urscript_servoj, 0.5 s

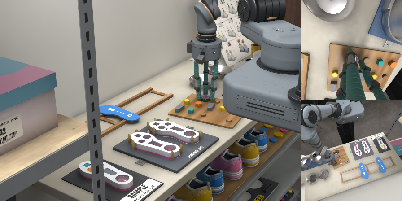R joints 37 -6 52 122 -1 8 -5, 446 -255 32, -1 1 -100, -49 -87 0, 39. Torso joints 877. Camera -386 1154 740, 55 -73 -41, -80 -60 -2
servoj([0.6538, -0.1050, 0.9041, 2.1215, -0.0214, 0.1452, -0.0854])
rq_move(178)
set_torso([0.877])

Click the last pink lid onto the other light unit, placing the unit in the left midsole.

servoj([0.6538, -0.1050, 0.8964, 2.1248, -0.0232, 0.1498, -0.0862])
